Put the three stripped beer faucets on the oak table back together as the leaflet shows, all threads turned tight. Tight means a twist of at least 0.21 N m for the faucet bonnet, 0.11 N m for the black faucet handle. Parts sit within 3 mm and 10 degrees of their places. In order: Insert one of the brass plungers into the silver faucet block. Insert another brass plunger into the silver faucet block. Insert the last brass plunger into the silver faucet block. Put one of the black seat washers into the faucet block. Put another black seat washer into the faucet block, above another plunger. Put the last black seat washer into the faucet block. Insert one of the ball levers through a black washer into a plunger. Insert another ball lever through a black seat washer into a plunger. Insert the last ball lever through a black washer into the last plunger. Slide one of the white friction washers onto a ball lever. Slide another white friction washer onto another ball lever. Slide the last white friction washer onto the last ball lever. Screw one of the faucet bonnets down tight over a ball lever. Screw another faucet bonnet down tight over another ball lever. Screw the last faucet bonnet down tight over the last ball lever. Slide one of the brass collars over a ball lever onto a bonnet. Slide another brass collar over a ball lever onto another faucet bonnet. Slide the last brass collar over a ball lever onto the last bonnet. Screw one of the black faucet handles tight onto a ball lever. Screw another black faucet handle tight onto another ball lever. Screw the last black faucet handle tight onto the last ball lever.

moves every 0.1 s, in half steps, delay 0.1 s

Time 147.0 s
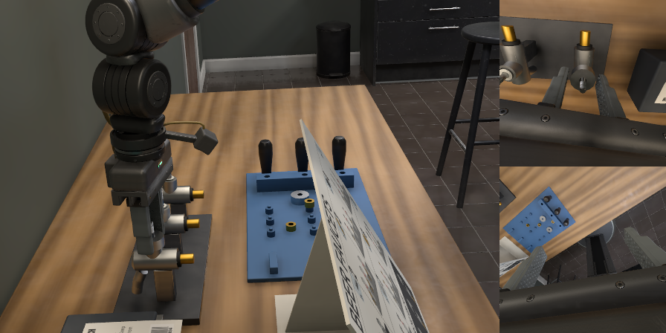C524 R524515580500600500537500593110e584425609 L460615446500600500492500400039e513516437

L501500498500386500500
L500498500498386499500
L500498500500384500500
L501500503500384500500
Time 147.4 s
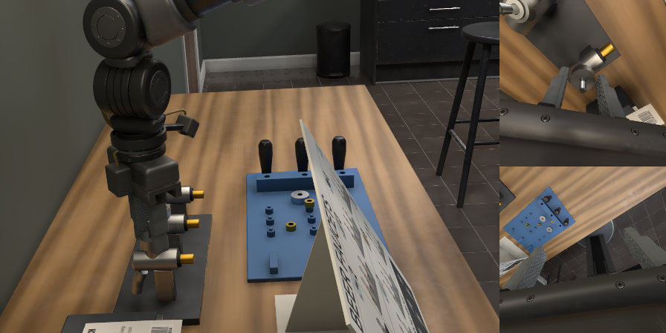C524 R524515579500600500537500593110e584425609 L460615446500600500567500426039e514519436

L501500498500384500500
L499500502500388500500
L500500500500386500500
L502500501500384500500
